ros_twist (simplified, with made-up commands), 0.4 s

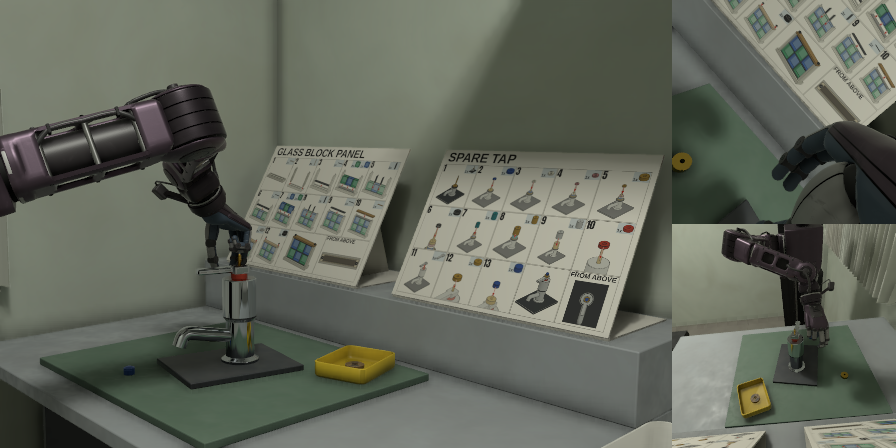R 581 -9 974, 0 0 -100, 99 17 -1, 33, tips 13 17 105, 20 63 105, 5 62 106, -8 34 56, -18 33 50. Camera -186 -1143 1202, 67 74 -11, 74 -67 1

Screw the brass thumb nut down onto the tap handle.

twist: {linear: {x: 0.051, y: 0.142, z: -0.148}, angular: {x: -0.01, y: 0.00, z: -0.40}}
gripper: {position: 0.034}
thumb: {thumb_x: 0.000, thumb_y: 0.000, thumb_z: 0.000}
index: {index_x: 0.000, index_y: 0.000, index_z: 0.000}
middle: {middle_x: 0.000, middle_y: 0.000, middle_z: 0.000}
ring: {ring_x: 0.000, ring_y: 0.000, ring_z: 0.000}
little: {little_x: 0.000, little_y: 0.000, little_z: 0.000}
